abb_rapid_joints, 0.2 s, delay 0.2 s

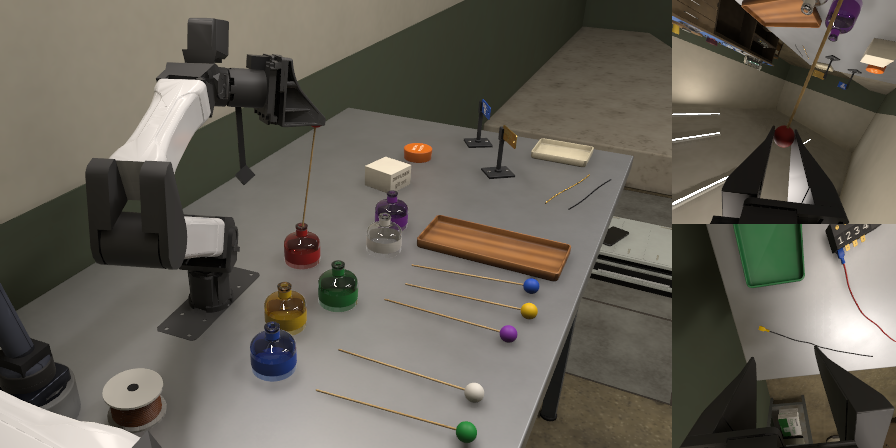R joints 0 29 70 85 90 1, 399 -295 114, -7 0 -100, 1 100 0, 75. L joints -106 -62 139 32 29 -8, 158 486 252, 71 69 -15, -70 69 -14, 24. Camera 593 -432 608, -35 81 -47, 92 40 0
T_ROB_R: MoveAbsJ [0.5,29.2,70.2,84.7,89.7,1.1], vmax, fine, tool0;
T_ROB_R: g_MoveTo 75.0;
T_ROB_L: MoveAbsJ [-106.3,-62.1,138.6,31.6,29.1,-7.7], vmax, fine, tool0;
T_ROB_L: g_MoveTo 23.9;

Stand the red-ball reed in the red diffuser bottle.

T_ROB_L: MoveAbsJ [-107.0,-63.2,140.5,31.3,28.5,-8.5], vmax, fine, tool0;
T_ROB_L: g_MoveTo 22.8;
